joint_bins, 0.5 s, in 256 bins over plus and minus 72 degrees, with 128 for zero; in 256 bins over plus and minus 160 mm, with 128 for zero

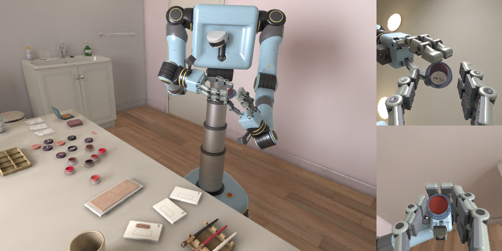R joints 27 -5 92 67 -75 153, 581 1 352, 36 92 -14, 77 -38 -51, 35. L joints 38 -7 33 -45 92 21, 576 16 335, 16 -65 75, 62 66 44, 55. Torso joints 502. Camera 1395 -77 579, -91 -6 -41, -8 100 3

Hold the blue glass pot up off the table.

128 128 128 128 128 128 63 128 128 129 128 128 128 30 128
